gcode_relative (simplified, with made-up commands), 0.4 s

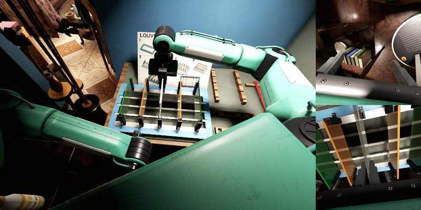R 521 -226 215, -7 4 -100, -49 -87 0, 6. L 298 65 90, 16 46 -87, -66 -61 -44, 110. Base. Head -24 56. Camera 122 -31 712, 52 -23 -83, -40 -92 0

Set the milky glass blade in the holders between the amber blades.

T1 G91 G1 X-3.4 Y2.8 Z-22.6 A-1.3 B-2.2 C0.0 S0.0
